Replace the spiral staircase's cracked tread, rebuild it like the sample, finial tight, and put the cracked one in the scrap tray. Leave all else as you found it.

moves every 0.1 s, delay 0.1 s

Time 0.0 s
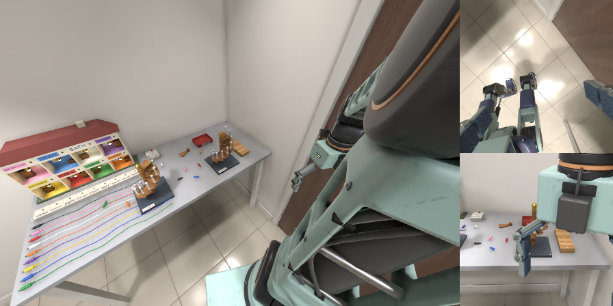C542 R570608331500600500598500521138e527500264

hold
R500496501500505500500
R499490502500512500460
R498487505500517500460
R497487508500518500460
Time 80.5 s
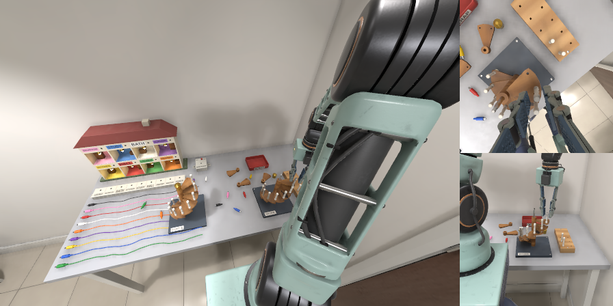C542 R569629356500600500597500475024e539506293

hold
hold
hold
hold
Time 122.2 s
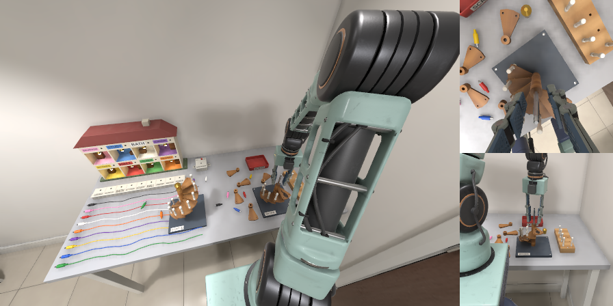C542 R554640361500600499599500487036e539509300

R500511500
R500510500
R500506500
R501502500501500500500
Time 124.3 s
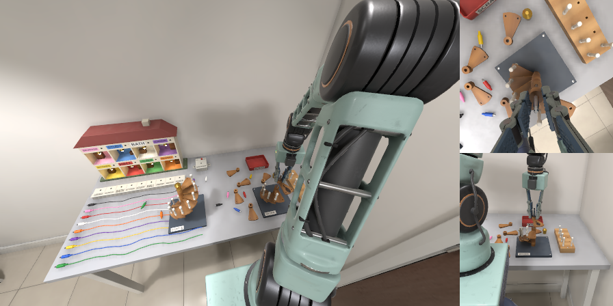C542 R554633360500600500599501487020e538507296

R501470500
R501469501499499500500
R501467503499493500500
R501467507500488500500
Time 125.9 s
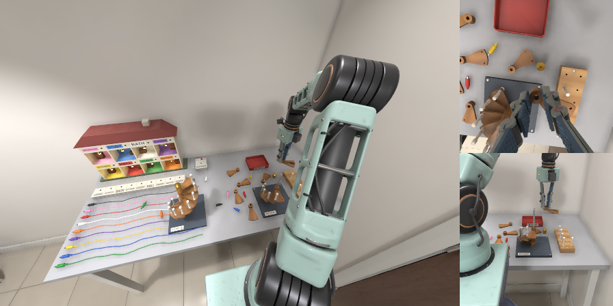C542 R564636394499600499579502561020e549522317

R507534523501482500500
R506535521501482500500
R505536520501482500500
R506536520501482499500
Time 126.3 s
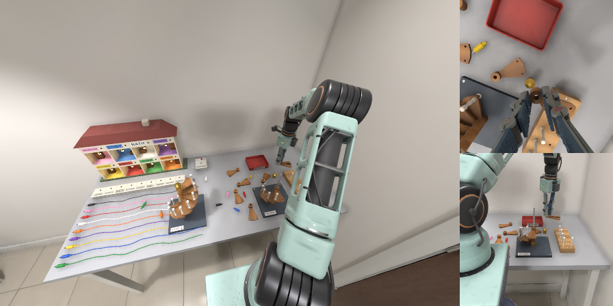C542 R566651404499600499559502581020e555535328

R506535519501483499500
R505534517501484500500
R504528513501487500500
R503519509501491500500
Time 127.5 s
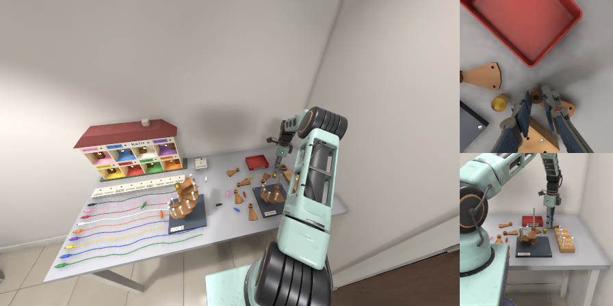C542 R569672413499600500531501595020e560555339

hold
R499502500
hold
hold
R499500500500500500516
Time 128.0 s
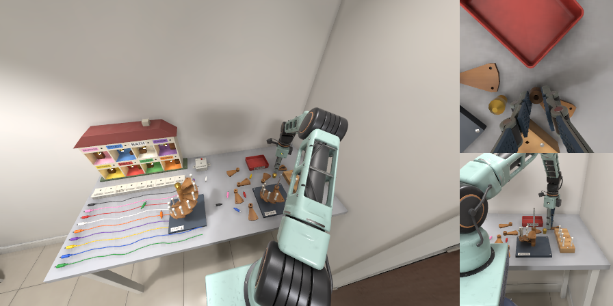C542 R569673413498600501531500595020e560556339

hold
R500499500
hold
hold
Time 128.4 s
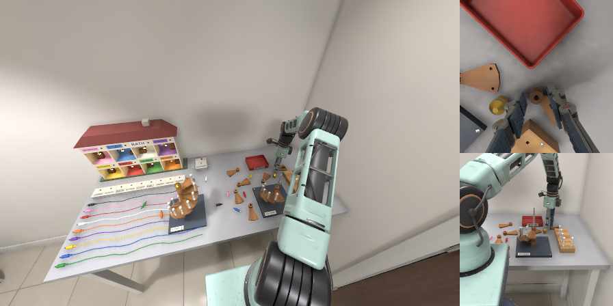C542 R569673413498600501531500595036e560555339

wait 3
R499493500500504500500
R499486500500509500500
R497482500500514500500
R495482500499517500500
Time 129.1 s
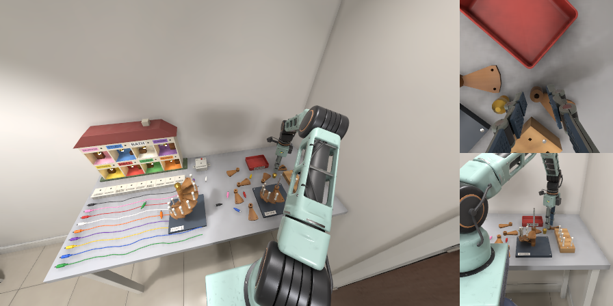C542 R569670413498600501537500593036e560553338

R492483500499519500500
R489485500500519500500
R486488499500519500500
R484490500500519500500
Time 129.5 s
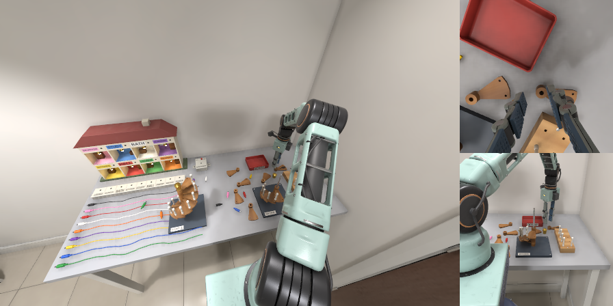C542 R565663413499600501561500579036e555548337

R483492500500519499500
R482494500499519500500
R482495500499519500500
R482496501500519500500
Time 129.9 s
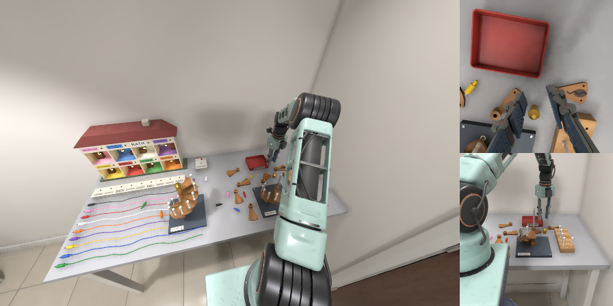C542 R558659413499600501581500559036e549544337

R481498500500519500500
R481500499500519500500
R481500500500519500500
R481500501500519500500
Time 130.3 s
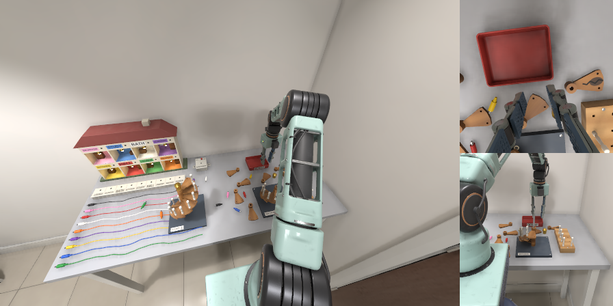C542 R550658412500600500594500533036e542542338

R482501500500518500500
R481502499500519500500
R481502499500519500500
R481503500500519500500
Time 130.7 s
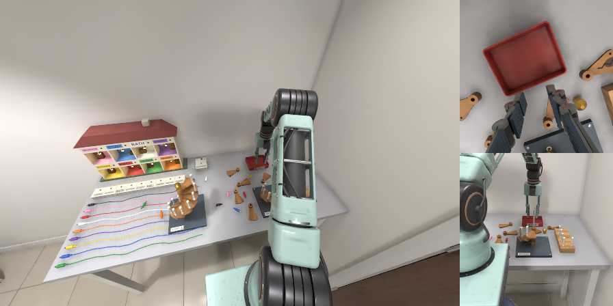C542 R542659412500600501600500504036e536541338

R482503501500519500500
R482504500500519500500
R481504500500519500500
R481504500500518501500
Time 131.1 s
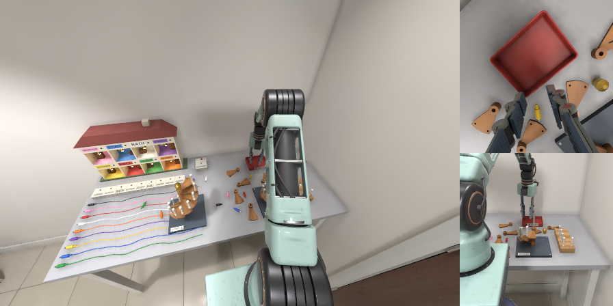C542 R534660412500600500597500475036e529541339

R482505500500518501500
R483505500500519500500
R481506500500519500500
R482506500500519500500
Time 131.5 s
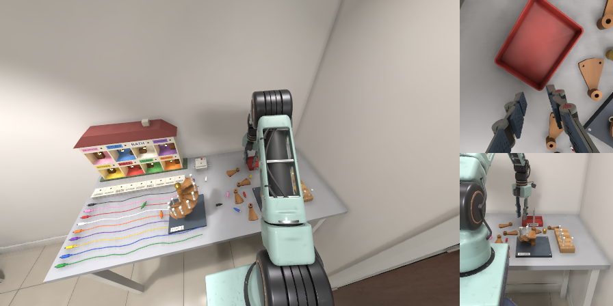C542 R526662412500600500586500449036e522542339

R482506500500519500500
R483506500500519500500
R482507500500519500500
R483508500500518500500
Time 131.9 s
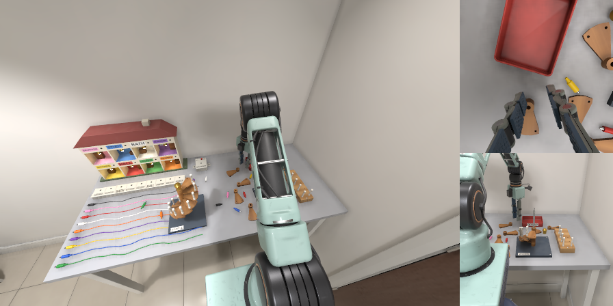C542 R518665412500600500568500426036e516544340

R484508500500518500500
R487507500500516500500
R491504500500509500500
hold
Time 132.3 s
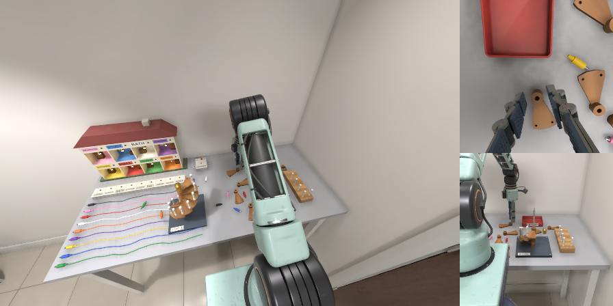C542 R511668412500600500546500411036e510547341

hold
hold
R498504498
R496507496500500501500
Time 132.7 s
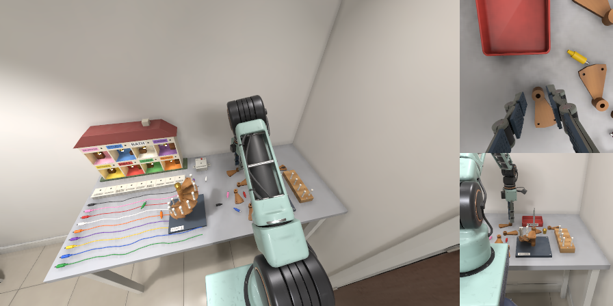C542 R510668412500600500544500410036e509547341

R496508497
R499506499
R500507500
R500507500
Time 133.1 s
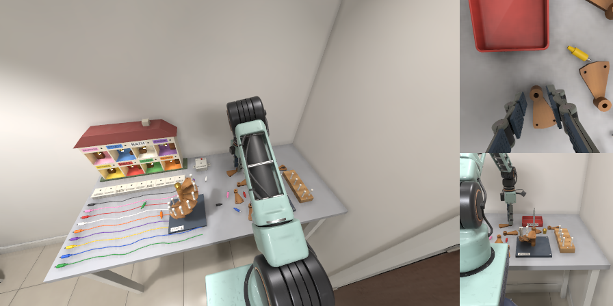C542 R509672411499600500544500410036e509548341

R500504500
hold
hold
R500500500500500500464
hold
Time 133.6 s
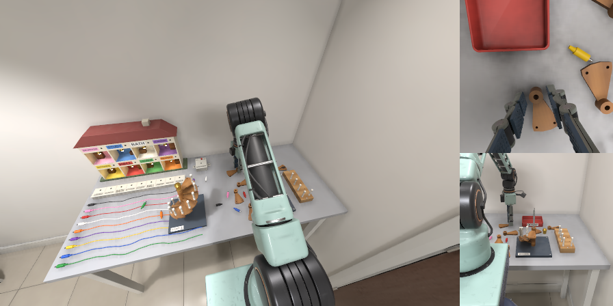C542 R509673411499600500544500410036e509549342

hold
hold
hold
hold
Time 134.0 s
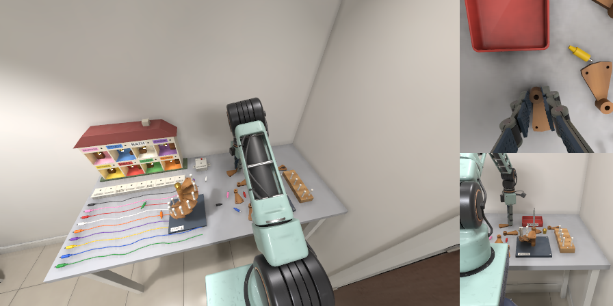C542 R509673411499600500544500410020e509549342

hold
hold
R501491500500496500500
R502482498500492500500
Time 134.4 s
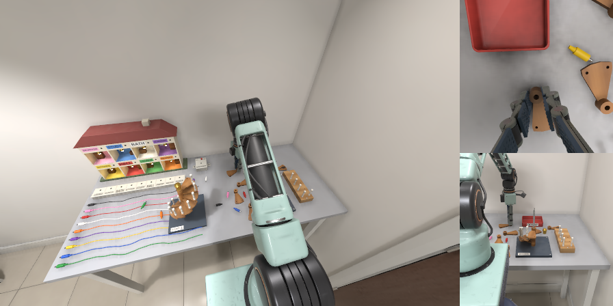C542 R509673411499600500544500410020e509549342

R504473495500488500500
R507469491500484500500
R510467489499482500500
R512468487499482500500
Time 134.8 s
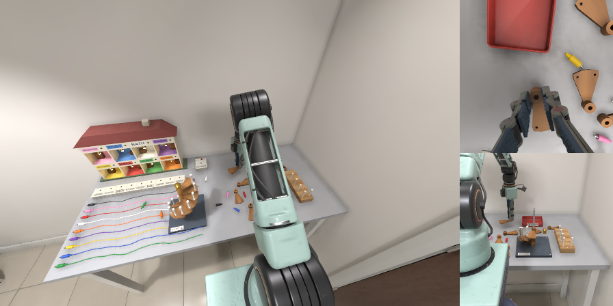C542 R511663409499600500559501419020e511541337

R513470485499483500500
R514471483500483500500
R515472483500483500500
R515473483499482500500
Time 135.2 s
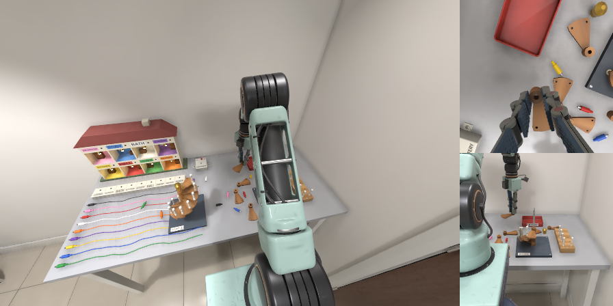C542 R516649403499600500578501438020e517530329

R516474482499483500500
R517474481499483500500
R517475479499482500500
R518476479499482500500
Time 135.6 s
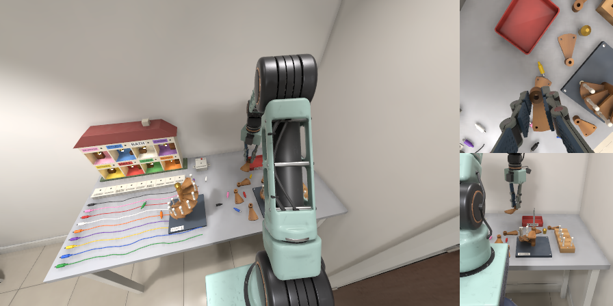C542 R523637395499600500592501460020e522520320

R519477480500483500500
R519478479500483500500
R519480478499483500500
R520481477499482500500
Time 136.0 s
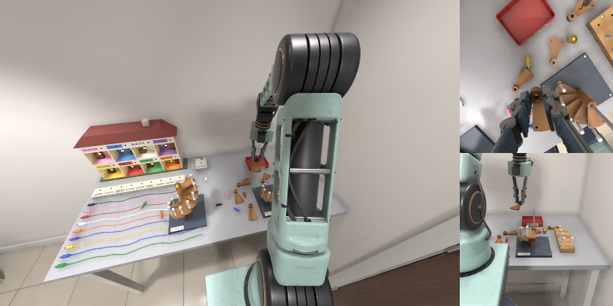C542 R532627386499600500599501486020e527513310

R521482476499482500500
R522483475499482500500
R522486475500483500500
R522490475500483499500
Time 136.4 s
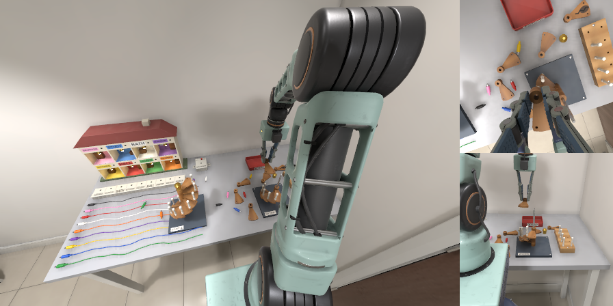C542 R541619375499600500599501513020e531508299

R523494474499483499500
R522498475499483500500
R518502479499486500500
R513503485500490500500
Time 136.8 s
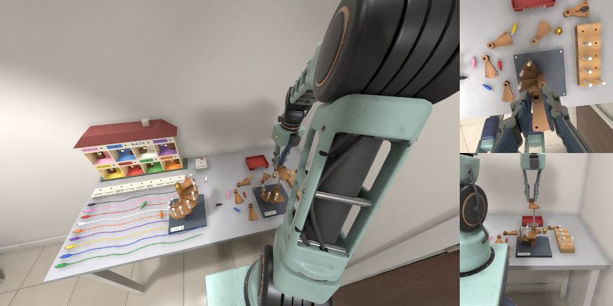C542 R551616364499600500592501538020e533504289

R507503493
hold
R500500500499500499500
hold
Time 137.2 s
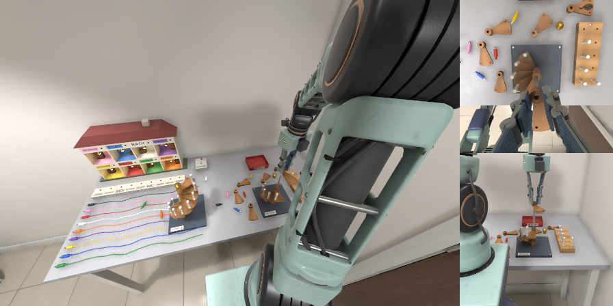C542 R554617360499600500589501546020e533504287

hold
R500505500501499500500
R500509500
R500510500501500501500
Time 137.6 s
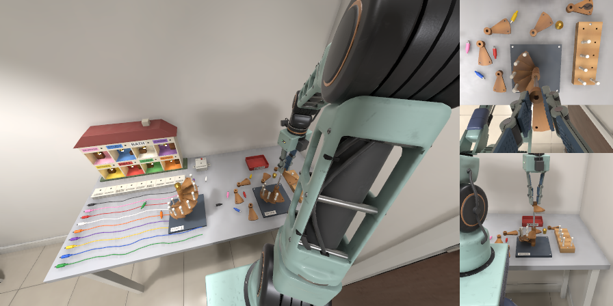C542 R554618360500600500588500547020e533504288

R500508500
R500505500
R500502500
hold
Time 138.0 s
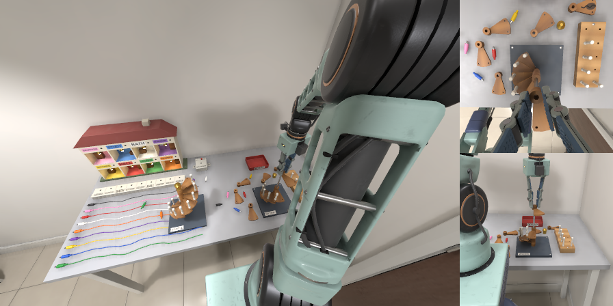C542 R554621360499600500588501547020e534504289

hold
R500507500
R500515500
R500521500
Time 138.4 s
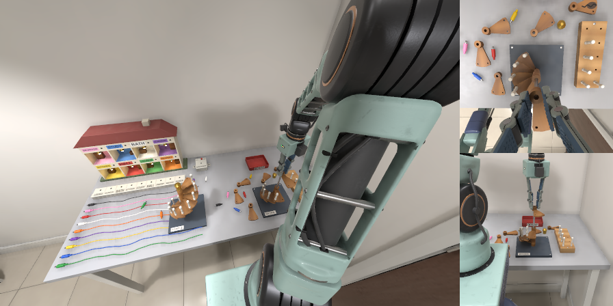C542 R554624360499600500588501547020e534504290

R500523500
R500525500
R500525500
R500524500
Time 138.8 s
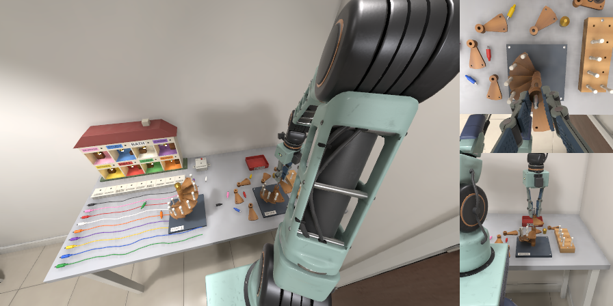C542 R554634360499600500588501547020e535507295

R500524500
R500521500
R500516501
R500509500
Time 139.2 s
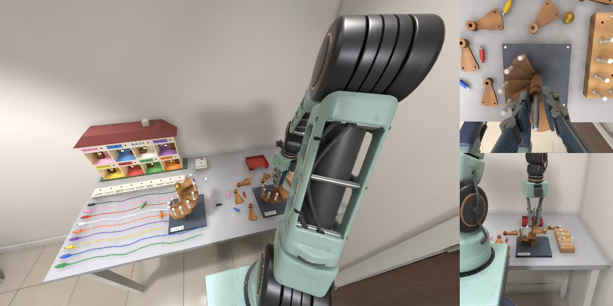C542 R554644360499600500588501547020e537509301

hold
hold
R500501500500500500516
R500500500
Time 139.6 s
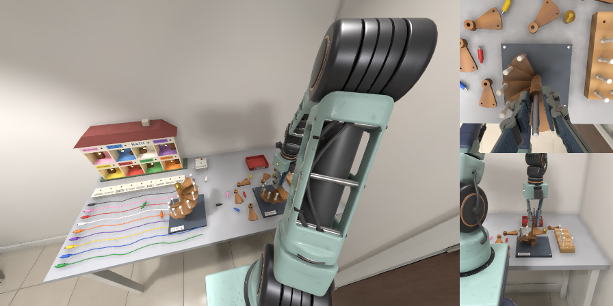C542 R554645360499600500588501547020e538510303

hold
hold
hold
hold
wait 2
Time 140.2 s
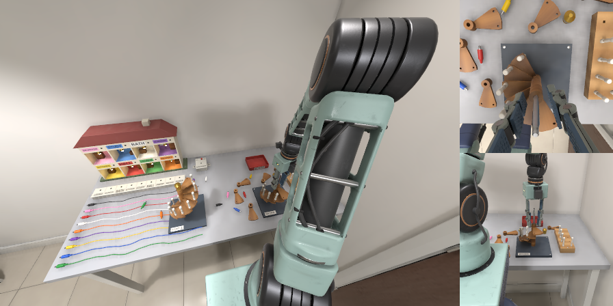C542 R554645360499600501588501547036e537510303

R500491500
R500481500
R500473500
R500471500
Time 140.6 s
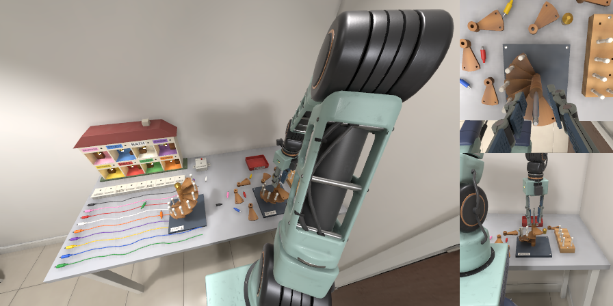C542 R554639360499600501588500547036e537509300

R501470500
R501469500
R500468500499501500500
R501468501500503500488
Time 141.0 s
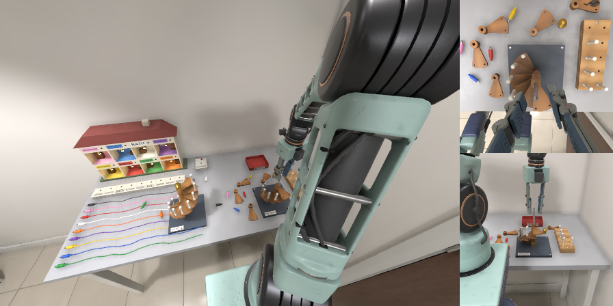C542 R554626360499600501588500547036e534505292

R504470504500507500500
R509475509499510500500
R516491516499511500500
R521510521500511500500
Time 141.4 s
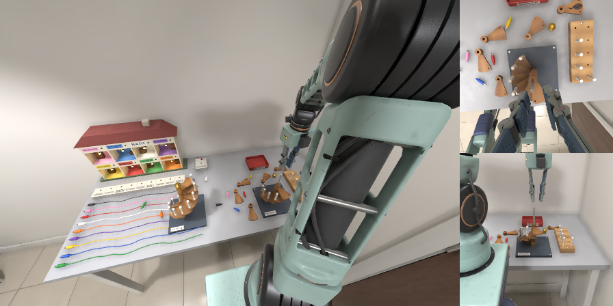C542 R557614363499600501593500536024e533504288

R525527524500514500500
R526536525500516500500
R525541525500517500500
R525542524500517500500
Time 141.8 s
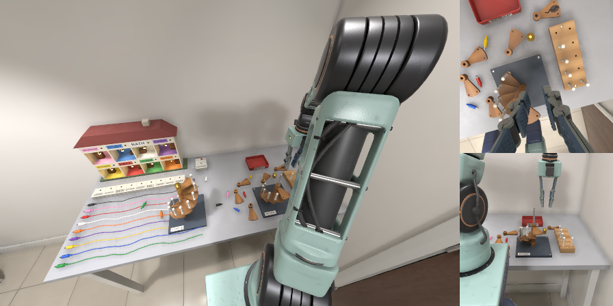C542 R567626374499600499599501516024e538510302

R525543524501517499500
R524542524501517499500
R522539523501516500500
R521534521501514500500
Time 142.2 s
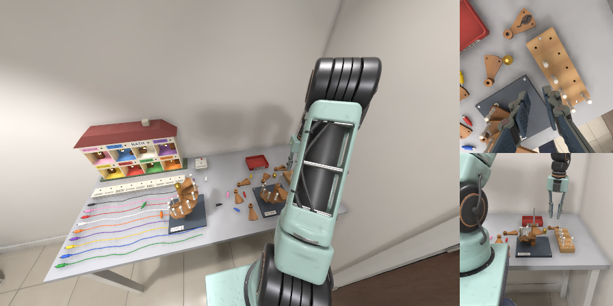C542 R578644384499600499599501490024e545522319

R517525516501511499500
R512517511501508499500
R506508506
hold
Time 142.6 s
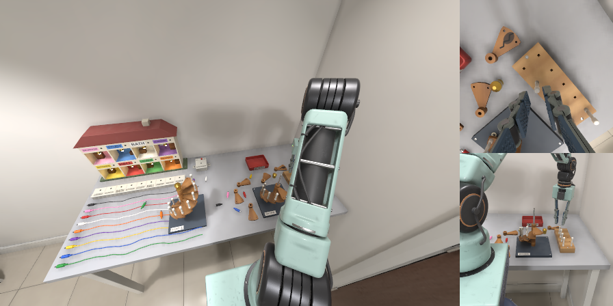C542 R584654390499600499597501475024e549532328

hold
hold
R499506500
R500513500
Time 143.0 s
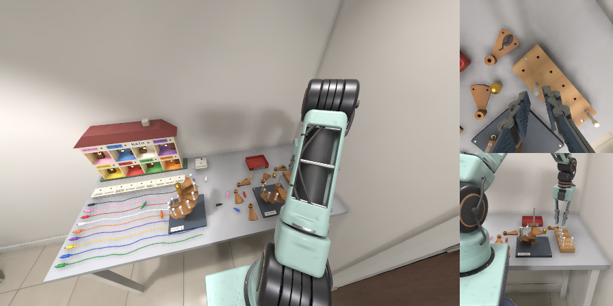C542 R585654391499600500597501475024e550533328

R500516500
R500513500
R500507500
R500502500
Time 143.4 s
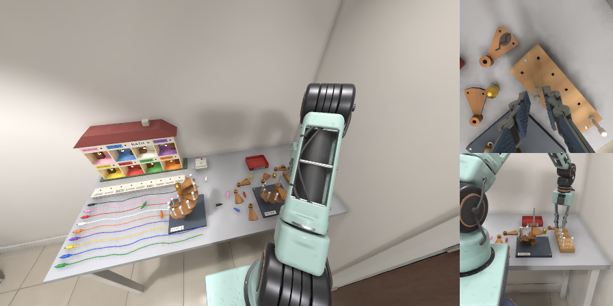C542 R584660391499600500597501475024e551535330

hold
R500500500500500500476
hold
hold
hold
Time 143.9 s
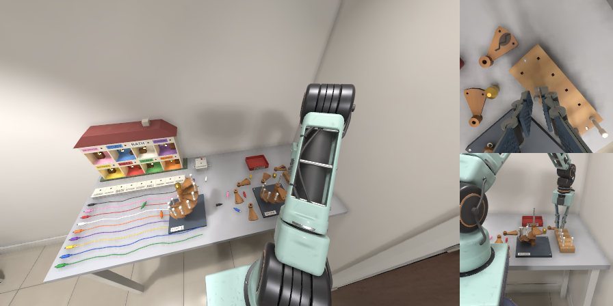C542 R584660391499600500597501475011e551536331

hold
hold
hold
hold
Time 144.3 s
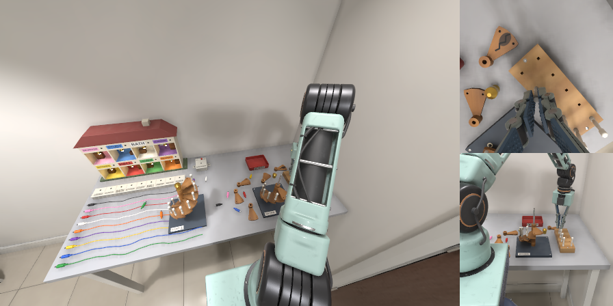C542 R584660391499600500597501475008e551536331

R500491500
R500481499
R499469498
R497462496
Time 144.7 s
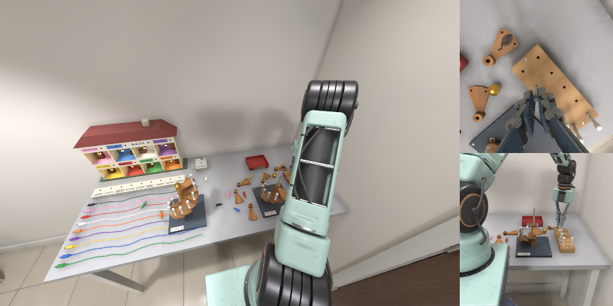C542 R584655390499600500597501476008e550533329

R493456490
R489455481
R484459472
R479465465
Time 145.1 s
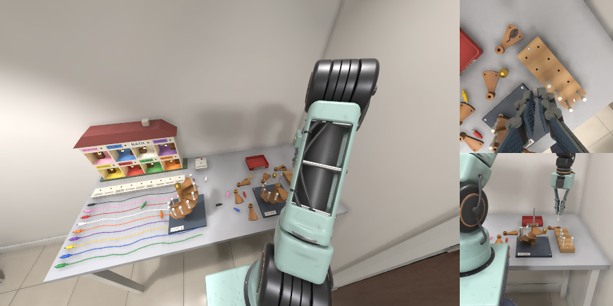C542 R581636385500600501597501476008e545523319

R475473460
R474481456
R473490455
R472497454
